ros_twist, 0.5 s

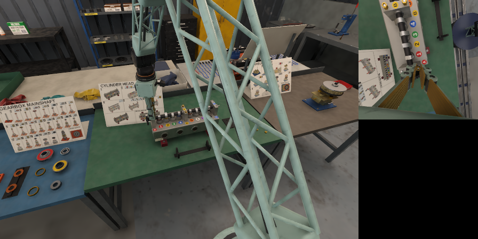R 760 148 1014, 0 0 -100, -95 32 0, 12. Base. Head -16 43. Camera 60 187 1621, 70 -20 -68, -27 -96 0

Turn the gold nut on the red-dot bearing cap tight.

twist: {linear: {x: 0.000, y: 0.000, z: 0.000}, angular: {x: -0.01, y: 0.00, z: -1.56}}
gripper: {position: 0.000}
cmd_vel: {linear: {x: 0.000, y: 0.000}, angular: {z: 0.000}}
head: {pan: 0.00, tilt: 0.00}
